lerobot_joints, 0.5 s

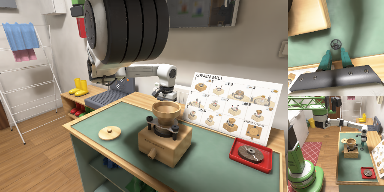R joints -66 68 93 80 -69 -82 -15, 829 186 95, 0 0 -100, 1 100 0, 32. Torso joints 427. Camera 149 -194 516, 73 57 -38, 61 -79 -3
{"j1.pos": -66.4, "j2.pos": 68.2, "j3.pos": 93.5, "j4.pos": 79.5, "j5.pos": -68.9, "j6.pos": -81.8, "j7.pos": -14.8, "grip.pos": 34, "t1.pos": 426.9}

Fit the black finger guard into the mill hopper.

{"j1.pos": -66.4, "j2.pos": 68.0, "j3.pos": 93.5, "j4.pos": 79.5, "j5.pos": -68.6, "j6.pos": -81.5, "j7.pos": -14.9, "grip.pos": 34, "t1.pos": 426.9}
